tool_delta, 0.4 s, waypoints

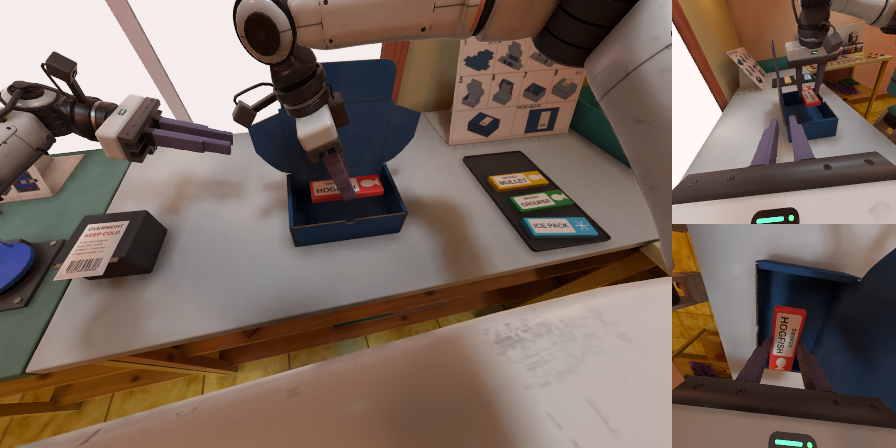R 19 308 325, 34 94 5, -16 0 99, 49. L -216 259 384, 94 31 13, 14 0 -99, 20. Base. Head -14 54. Camera 428, 0 81 59, 100 0 0

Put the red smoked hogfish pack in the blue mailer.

R523502539500500500499 L500500500 B500500500 E499500
